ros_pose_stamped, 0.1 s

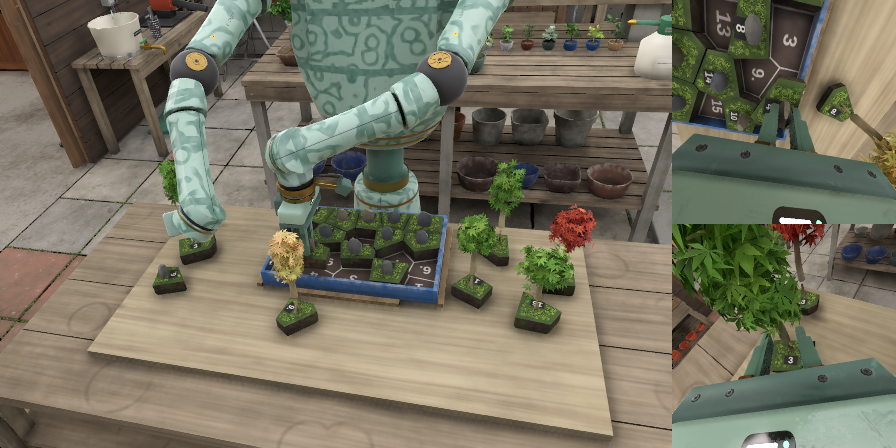R 412 -354 120, -61 -56 -56, -65 76 -5, 32. L 462 -76 121, 1 0 -100, 100 0 1, 16. Base. Camera 1210 227 794, -75 -24 -62, -24 97 -9
right_pose: {position: {x: 0.4118, y: -0.3538, z: 0.1196}, orientation: {x: 0.293, y: -0.833, z: 0.183, w: 0.433}}
right_gripper: {position: 0.0323}
left_pose: {position: {x: 0.4620, y: -0.0758, z: 0.1215}, orientation: {x: 0.709, y: 0.705, z: 0.002, w: 0.003}}
left_gripper: {position: 0.0160}
base: {forward: 0.0000, left: 0.0000, turn_left: 0.000}

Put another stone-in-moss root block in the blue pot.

right_pose: {position: {x: 0.4057, y: -0.3593, z: 0.1141}, orientation: {x: 0.292, y: -0.833, z: 0.182, w: 0.433}}
left_pose: {position: {x: 0.4624, y: -0.0759, z: 0.1020}, orientation: {x: 0.709, y: 0.705, z: 0.002, w: 0.004}}
left_gripper: {position: 0.0004}
base: {forward: -0.0001, left: -0.0002, turn_left: 0.000}
